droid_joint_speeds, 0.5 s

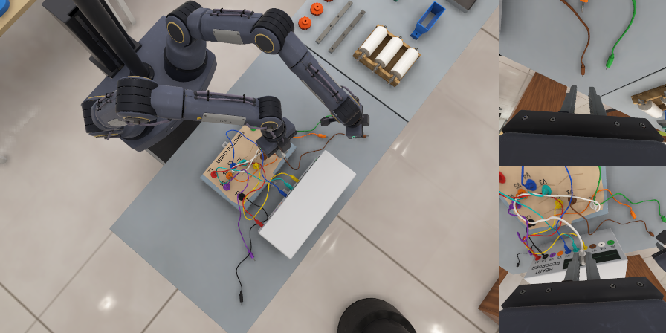R joints -45 49 -13 68 -23 62 54, 560 65 1107, 34 -5 -94, 17 99 0, 11. L joints 1 58 -11 57 -36 42 49, 719 342 965, 40 29 -87, -59 81 0, 22. Torso joints 577. Base. Camera 617 -150 2131, -10 11 -99, 78 63 -1

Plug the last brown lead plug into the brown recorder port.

[0.15, 0.50, 0.09, -0.27, -0.01, -0.29, -0.20, 1.00, 0.12, 0.32, 0.04, -0.47, 0.09, 0.17, -0.07, 0.80, 0.000, 0.000, 0.000, 0.000]
